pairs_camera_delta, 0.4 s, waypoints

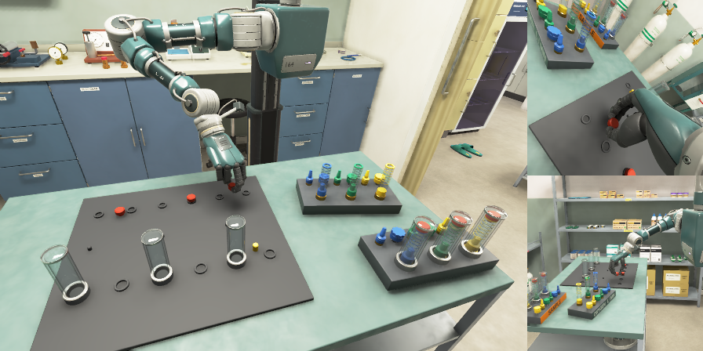R -80 24 737, -1 84 54, 63 42 -65, 14, tips 15 31 124, 24 57 125, 6 61 125, -10 41 58, -21 41 52. Base. Camera 501, 4 -82 -57

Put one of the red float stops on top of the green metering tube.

position x=+89 y=-21 z=-51 rotation rx=-0.1 ry=+1.4 rz=+1.0 grip=-13 thumb thumb_x=+2 thumb_y=+16 thumb_z=-5 index index_x=-2 index_y=-8 index_z=-3 middle middle_x=+0 middle_y=-9 middle_z=-4 ring ring_x=+0 ring_y=+1 ring_z=-2 little little_x=+0 little_y=+1 little_z=-1 | base forward=+0 left=+0 turn_left=+0.0
